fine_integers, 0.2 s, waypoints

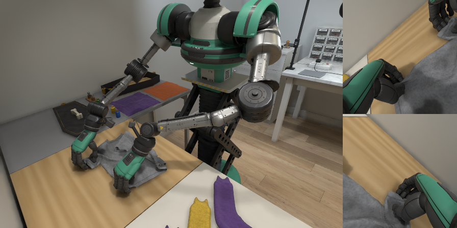R 612 -140 775, 0 4 -100, 99 13 0, 24, tips 15 27 124, 21 67 125, 4 65 125, -13 65 121, -27 67 109. L 559 58 773, 0 -5 -100, -100 10 0, 2, tips 16 -43 120, 21 -58 123, 4 -62 123, -12 -62 121, -28 -64 110. Base. Camera 769 536 1330, -59 -64 -50, -72 70 -5
61207,-13984,77517,-20525,-23386,-486,2382,1462,2749,12362,2093,6726,12508,380,6536,12519,-1251,6484,12141,-2740,6669,10920,55851,5756,77296,20848,-23003,563,246,1641,-4271,11971,2100,-5838,12314,424,-6196,12346,-1241,-6189,12146,-2804,-6370,10965,0,0,0

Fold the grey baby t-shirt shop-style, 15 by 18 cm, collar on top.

60923,-13986,77278,-20543,-23372,-476,1827,1462,2949,12462,2093,6326,12508,380,6036,12519,-1251,6084,12142,-2740,6269,10920,55562,5856,77158,20841,-22980,493,0,1639,-4731,11860,2100,-5338,12214,422,-5917,12359,-1240,-5870,12144,-2800,-6070,10964,-22,10,0
